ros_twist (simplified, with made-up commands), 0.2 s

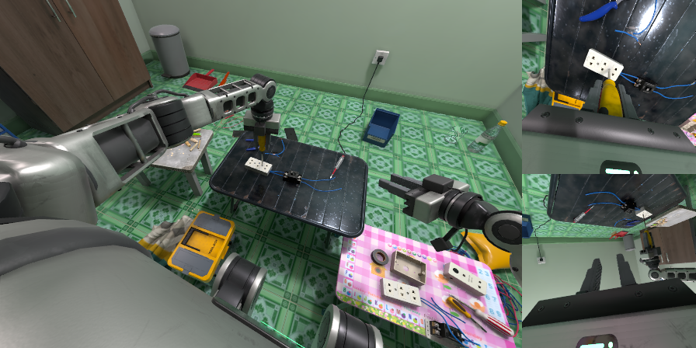R 510 -117 506, 57 68 -46, -77 64 0, 28. L 581 264 412, 0 -1 -100, 25 -97 0, 27. Base. Head 26 51. Camera 108 34 889, 57 28 -77, 45 -90 0

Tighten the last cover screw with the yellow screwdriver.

right_twist: {linear: {x: 0.000, y: 0.000, z: 0.000}, angular: {x: 0.00, y: 0.00, z: 0.00}}
right_gripper: {position: 0.028}
left_twist: {linear: {x: 0.004, y: 0.001, z: 0.015}, angular: {x: 0.01, y: 0.00, z: 0.22}}
left_gripper: {position: 0.000}
cmd_vel: {linear: {x: 0.000, y: 0.000}, angular: {z: 0.00}}
head: {pan: 0.00, tilt: 0.00}
